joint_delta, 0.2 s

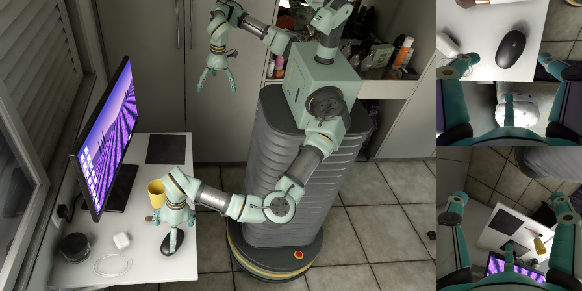R joints 104 41 -84 125 -113 118 136, 380 -163 283, 0 0 -100, 0 100 0, 142, tips 0 -82 147, 71 41 147, -71 41 147. L joints 60 50 -51 80 106 -120 89, 556 418 104, 8 3 -100, -88 -46 -8, 109, tips 0 63 147, 54 -31 147, -54 -31 147. Torso joints 387. Camera 519 983 1037, -11 -71 -69, -99 9 6

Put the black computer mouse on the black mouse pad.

L487497502503488512487501t500500500i500500500m500501500
